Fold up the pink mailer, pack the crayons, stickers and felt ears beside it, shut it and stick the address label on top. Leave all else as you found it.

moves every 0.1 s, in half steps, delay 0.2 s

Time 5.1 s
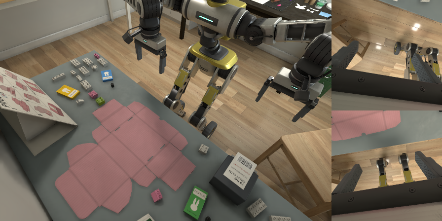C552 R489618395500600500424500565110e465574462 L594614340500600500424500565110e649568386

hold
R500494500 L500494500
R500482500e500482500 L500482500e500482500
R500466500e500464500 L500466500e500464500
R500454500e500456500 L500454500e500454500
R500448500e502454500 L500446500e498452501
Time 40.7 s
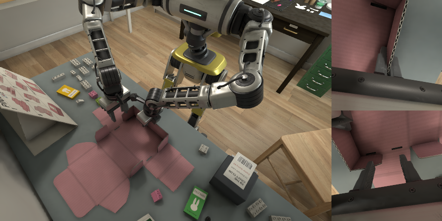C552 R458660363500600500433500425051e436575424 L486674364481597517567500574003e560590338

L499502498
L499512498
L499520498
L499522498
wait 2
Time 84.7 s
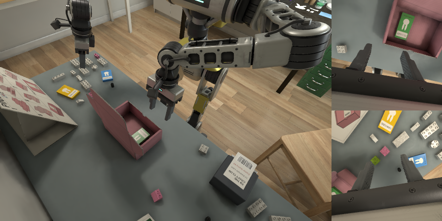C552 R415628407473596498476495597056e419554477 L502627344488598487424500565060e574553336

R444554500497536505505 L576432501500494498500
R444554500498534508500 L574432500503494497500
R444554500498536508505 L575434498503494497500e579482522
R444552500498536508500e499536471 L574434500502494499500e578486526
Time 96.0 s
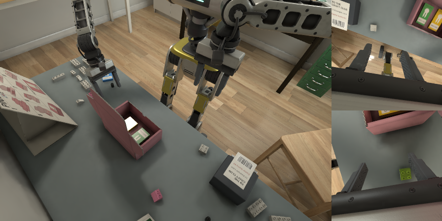C552 R444654393528593475435500424083e418568468 L534597344492599489419500558060e610545343

R485504527500462502500e500502502
R485504527500462502503e500498500
R485504527500462500500
R485504527500464500500
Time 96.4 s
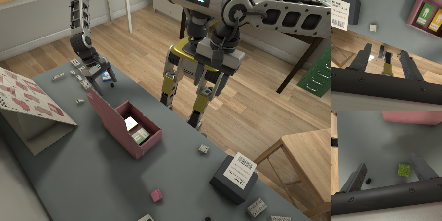C552 R441655399534593484459500409087e418569471 L534597345492599489419500558060e610545343

R485504527500464500500
R485504527502462500504
R485504527502462500500
R485504525500462500500
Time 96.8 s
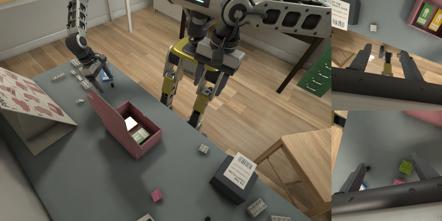C552 R438655405537593494486499401090e418570471 L534597345492599489419500558060e610545343

R485504527500464500500
R485504527500464500504e500498500
R485504527500462500500e500492494
R485504527500462500500e500496498
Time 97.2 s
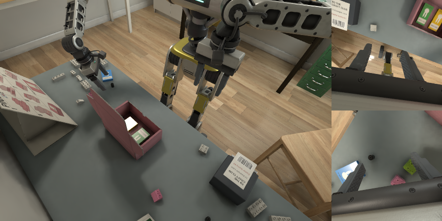C552 R435656410537593504511500401094e418571471 L534597345492599489419500558060e610545343

R485504527500464502500
R485504525500466500500
R492502515500478500500
hold
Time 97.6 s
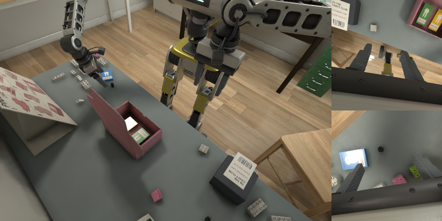C552 R431657417534593515542500409098e418570471 L534597344492599488419500558060e610544343

R500500502
hold
R500500500 B499500499
B499500489
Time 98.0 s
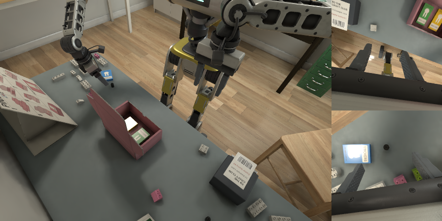C552 R430657419532593518550500414098e418570471 L534597345492599489419500558060e610544343

B500500472
L498500501 B501500455
R498502501 B500500447
B500500449
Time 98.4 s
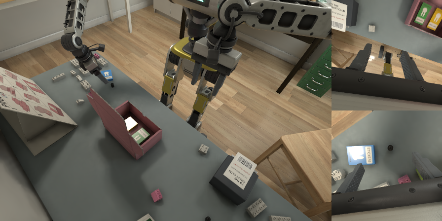C552 R430657422532593518548500412098e419570476 L532597345492599489420500560060e606544341

B500500460
B500500478
hold
L502500499
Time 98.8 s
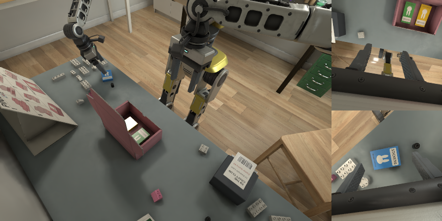C552 R426657441535593512533500406098e424570495 L515597349490599490431500572060e589544333

R500500498
R500500498
hold
hold
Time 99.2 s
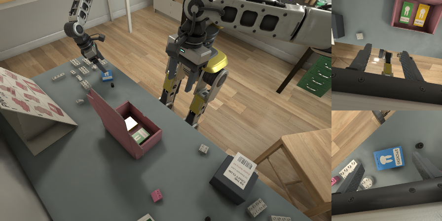C552 R426657442535593512532500405098e424570496 L514597349490599490431500573060e588544332

hold
R500502498
hold
hold
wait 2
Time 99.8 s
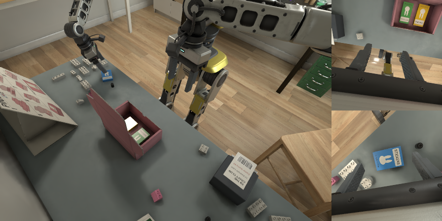C552 R426658442535593512532500405098e424571495 L514597349490599490431500573060e588544332

hold
hold
R500500498
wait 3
R500526502500500500497
R500550502
R500560502500500498496
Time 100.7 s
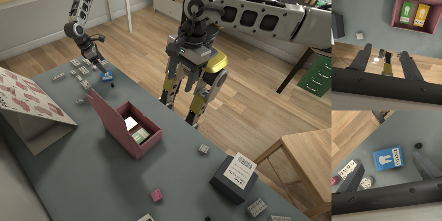C552 R426658441535593512532500405098e424571495 L514597349490599490431500573060e588544332

R498558500500500500500
R500550500
R500538500
R500520500
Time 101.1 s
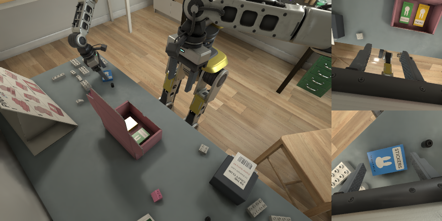C552 R426671442536593512532500405091e424577491 L514597349490599490431500573060e588544332

hold
hold
R500500500500500500497
hold
R500500500500500500497
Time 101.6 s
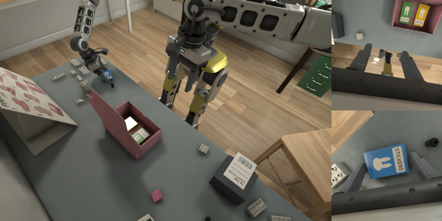C552 R426675442535593512532500405091e424580489 L514597349490599490431500573060e588544332

hold
R500500500500500500497
hold
R500500500500500500497
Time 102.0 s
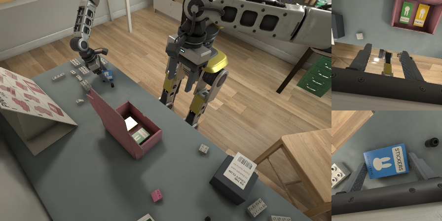C552 R426675442535593512532500405085e424580489 L514597349490599490431500573060e588544332

hold
R500500500500500500497
hold
hold
R500500502500500500497
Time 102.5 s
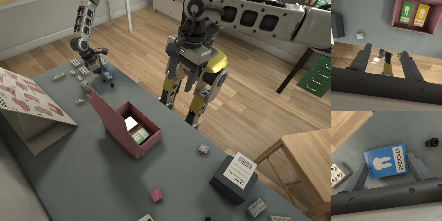C552 R426675442535593512532500405079e424580489 L514597349490599490431500573060e588544332

hold
R500500500
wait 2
R500454498e497472512
R503414495e496450524
R508416484500508500500
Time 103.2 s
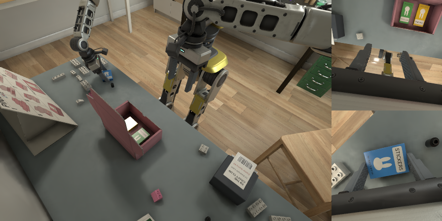C552 R426675442535593512532500405078e424580490 L514597349490599490431500573060e588544332

R515440475502518499500
R514460469500528498500
R515474467500534500500
R520482464500536500500
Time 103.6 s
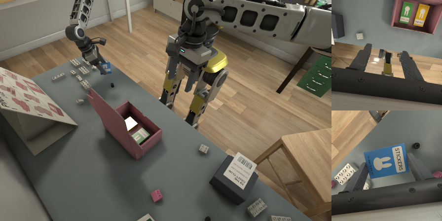C552 R428659438536593510526500403078e424571493 L514597349490599490431500573060e588544332

R520486460500536500500
R521488458500536500500e498490491
R521488458500536500500
R521486458500536500500
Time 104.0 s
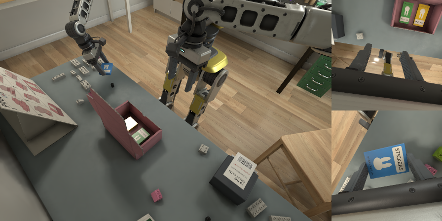C552 R431654432537593501503500400078e424570493 L514597349490599490431500573060e588544332

R521486458498536500500
R521488458498536500500
R521488458500536500500
R519486457500538500500
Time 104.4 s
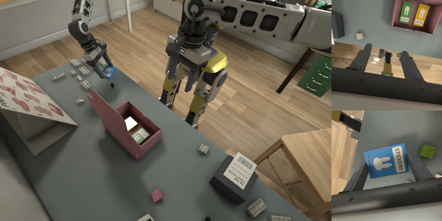C552 R436651421536593490472500404078e423569491 L514597349490599490431500573060e588545332

R521486456500538500500e497488481
R521488458500536500500e499484479
R521488458500536500500e499484479
R521488458500536500500e500486477
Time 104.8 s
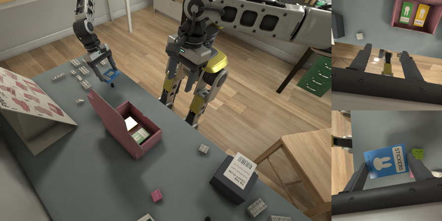C552 R441648412531593480446500416078e423567488 L514597349490599490431500573060e588544332

R521488458499536498500e501486473
R521490458500536498500
R521492458500538500500
R521494458500538500500
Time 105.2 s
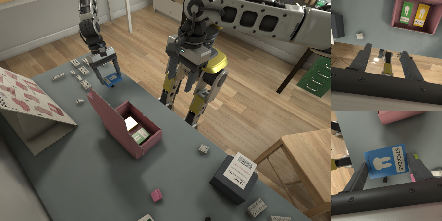C552 R445646402525593472426500433078e423564482 L514597349490599490431500573060e588545332

R521496458500536500500
R521498456500536500500
R521502456500538500500
R521504456500538500500
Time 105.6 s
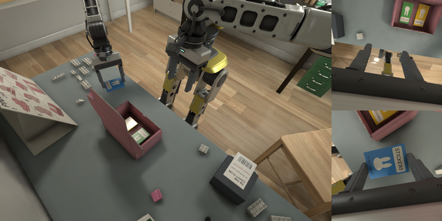C552 R450645393516593466410500456078e424561474 L514597349490599490431500573060e588545332

R521504456498538500500
R521502458498538500500e515498448
R521502458500536500500e521500441
R521504456500536500500
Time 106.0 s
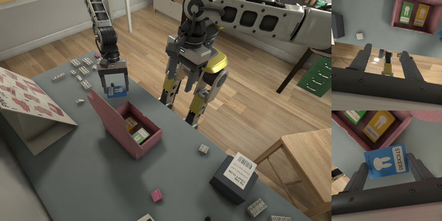C552 R455645383506593463402500483078e426560462 L514597349490599490431500573060e588545332

R521506456500538500500
R521504458500538500500
R523504458500536498500
R521504456500536500500
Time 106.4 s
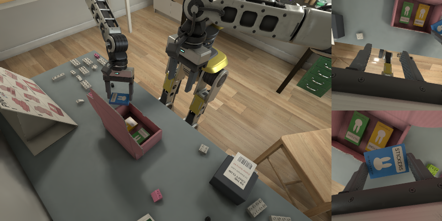C552 R459646373496593463401500511078e431561450 L514597349490599490431500573060e588545332

R521504456500536500500
R521504458498536500500e538510450
R520506460498536500500e542512449
R520508464500536500500e543514451
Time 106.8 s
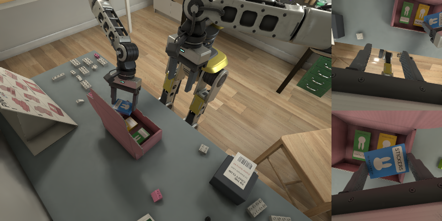C552 R464647364486593466407500537078e438565438 L514597349490599490431500573060e588545332

R517514465500536500500
R517528467500530500500
R516544469500522500500
R509572480500512500500
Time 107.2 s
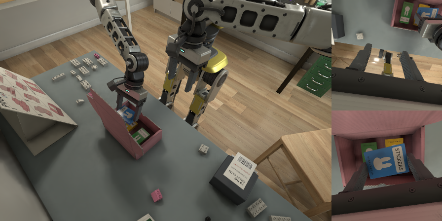C552 R468649355477593471421500562078e447568428 L514597349490599490431500573060e588544332

R504590491
R500576498e522546495
R500548500e516526496
R500522500
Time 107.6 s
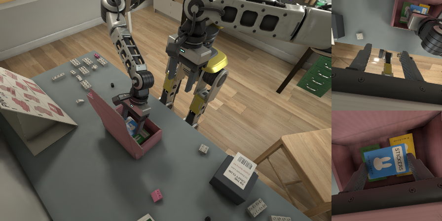C552 R471664351474593474429500570078e456580423 L514597349490599490431500573060e588544332

R500508502
hold
hold
hold
